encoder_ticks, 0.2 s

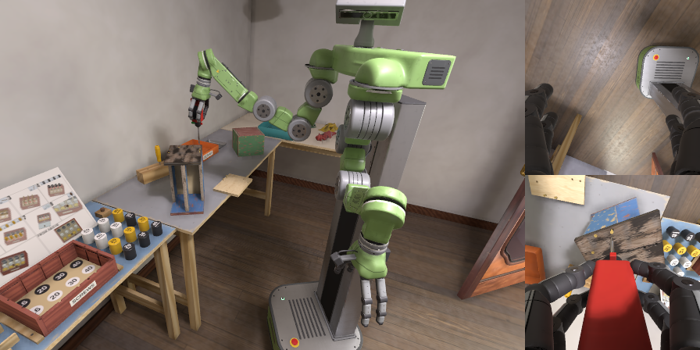R joints 19 20 82 30 106 164 15, 580 -367 1264, 22 -7 -97, 31 95 0, 34, tips 19 -24 145, 18 26 145, -18 24 145, -18 -25 145. L joints 72 -50 89 79 105 165 123, 173 473 1066, 0 0 -100, 0 -100 0, 126, tips 18 74 147, 18 -74 147, -18 -74 147, -18 74 147. Torso joints 835. Base. Camera 509 874 1620, -17 -87 -47, -98 17 5
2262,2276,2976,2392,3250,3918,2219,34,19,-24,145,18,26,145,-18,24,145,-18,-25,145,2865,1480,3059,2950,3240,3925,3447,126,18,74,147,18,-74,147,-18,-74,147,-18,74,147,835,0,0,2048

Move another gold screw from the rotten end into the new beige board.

2262,2265,2950,2427,3260,3907,2229,20,18,13,125,18,-26,111,-18,-28,111,-18,27,111,2865,1480,3058,2951,3240,3925,3447,126,18,74,147,18,-74,147,-18,-74,147,-18,74,147,835,0,0,2048
